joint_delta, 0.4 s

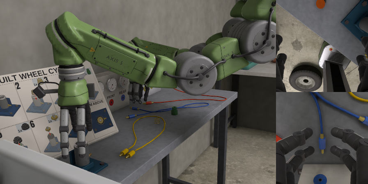R joints 15 13 30 59 133 130 48, 546 -322 58, -3 0 -100, 35 94 -1, 29, tips 19 -22 147, 18 23 147, -18 23 147, -18 -22 147. L joints 22 15 40 63 108 162 -168, 536 378 168, 0 0 -100, 28 -96 0, 126, tips 18 74 147, 18 -74 147, -18 -74 147, -18 74 147. Torso joints 807. Base. Camera 235 976 453, 23 -94 -26, -97 -23 -4

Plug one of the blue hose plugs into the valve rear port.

R504521434487565401549475t500510498i500489496m500488496r500512496 B500500500
